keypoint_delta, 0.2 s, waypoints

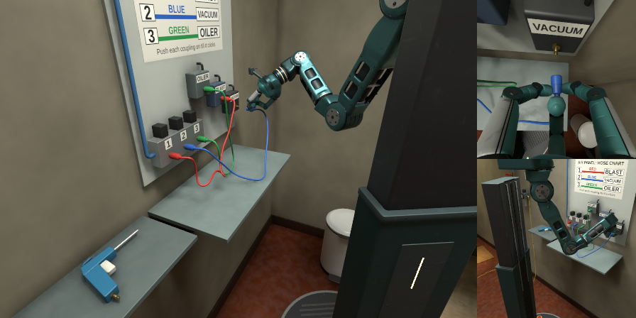R 55 303 1035, -49 82 29, 74 21 64, 20, tips 0 -15 147, 15 9 152, 18 -11 99. Base. Camera 502, -1 45 89, 100 2 0

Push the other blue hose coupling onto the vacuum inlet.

R485493508515507503492500486t500514492i481489488m500500500 B500500500
